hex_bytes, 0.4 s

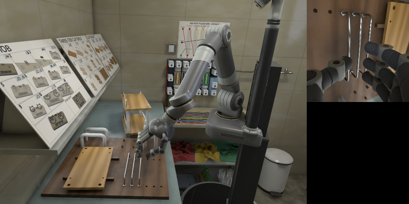R -20 513 788, -52 85 0, -85 -52 -1, 18, tips 0 -22 176, 30 20 178, 0 19 178, -30 20 178. Camera 647, 1 33 94, 100 -3 0

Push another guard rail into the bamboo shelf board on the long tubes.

92B6FE9388107F4829E26800800800800800800800800800800800800
